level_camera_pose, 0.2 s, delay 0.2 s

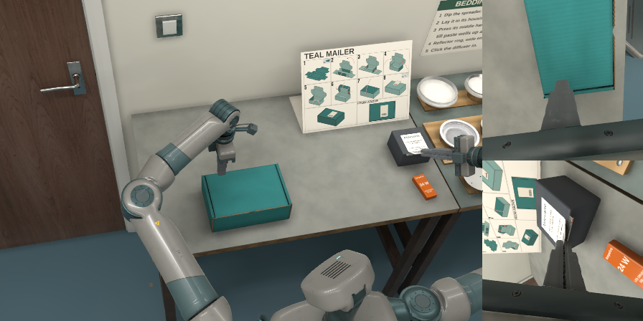R 709 1524 1267, -63 57 53, 14 76 -64, 1. L 13 1457 1110, 0 100 1, 24 1 -97, 0. Base. Camera 1623, 4 78 62, 100 -5 0
R677881567437557553514576436001 L503864528500600501524501403000 B500500500

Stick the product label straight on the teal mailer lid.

R679865559437558552515574434000 L503864527500600501524501403002 B500500499
